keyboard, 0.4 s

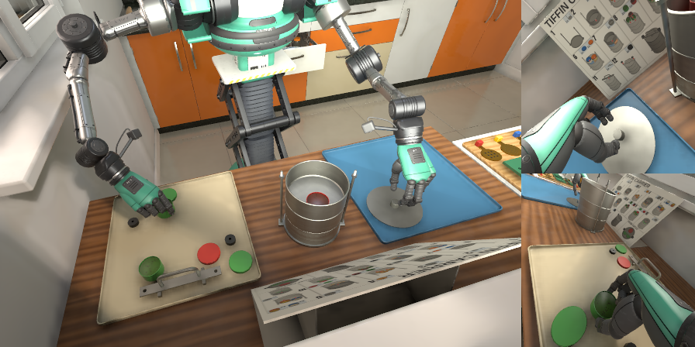R -297 588 474, 14 98 15, 81 -2 -59, 30, tips 15 15 124, 14 77 125, 6 43 69, -10 40 62, -22 40 56. L 338 564 475, 0 100 -1, -18 1 98, 35, tips 15 -22 124, 23 -72 125, 7 -72 126, -10 -40 66, -21 -39 59. Base. Camera 624, -3 70 71, 100 5 0

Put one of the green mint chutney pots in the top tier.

R> d40 r64 s3 e3 x15
